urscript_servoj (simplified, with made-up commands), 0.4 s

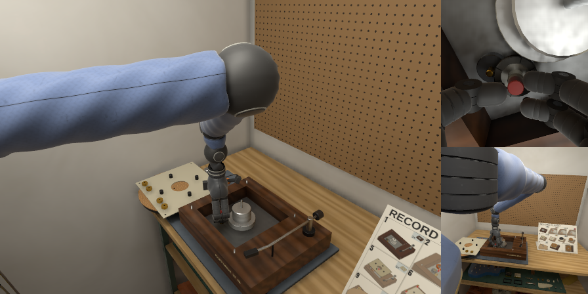R joints 96 40 -127 98 -56 1 -83, 749 -294 72, 0 2 -100, -64 -76 -1, 13, tips 0 -19 159, 15 17 160, -15 17 160. Torso joints 888. Base. Camera 121 -862 796, 67 58 -47, 63 -77 -5
servoj([1.6841, 0.7002, -2.2138, 1.7172, -0.9842, 0.0167, -1.4501])
rq_move(233)
set_thumb([0.000, -0.019, 0.159])
set_index([0.015, 0.017, 0.160])
set_middle([-0.015, 0.017, 0.160])
set_torso([0.888])
set_base([0.000, 0.000, 0.0000])

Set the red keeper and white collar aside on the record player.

servoj([1.6827, 0.7004, -2.2134, 1.7166, -0.9816, 0.0136, -1.4502])
rq_move(246)
set_thumb([0.000, -0.016, 0.159])
set_index([0.015, 0.018, 0.160])
set_middle([-0.015, 0.009, 0.160])
set_base([0.000, 0.000, -0.0003])
